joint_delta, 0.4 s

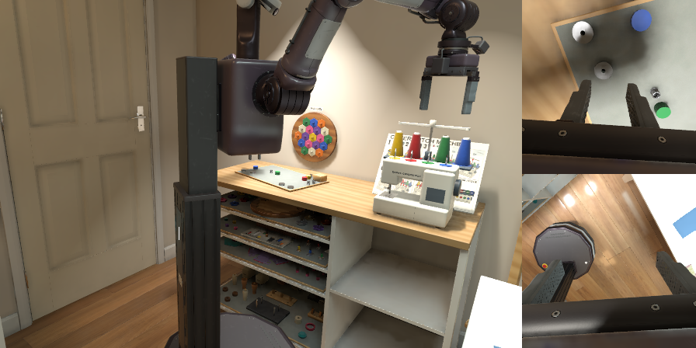R joints -2 143 5 96 -84 53 103, 399 -433 1201, 0 0 -100, 0 -100 0, 110. L joints -40 117 -14 75 -37 33 5, 368 652 854, 0 0 -100, 100 -4 0, 41. Torso joints 716. Base. Camera -375 -1059 1251, 40 88 -25, 91 -41 3

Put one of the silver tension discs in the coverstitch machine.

L410470550485543468510500 B500500500
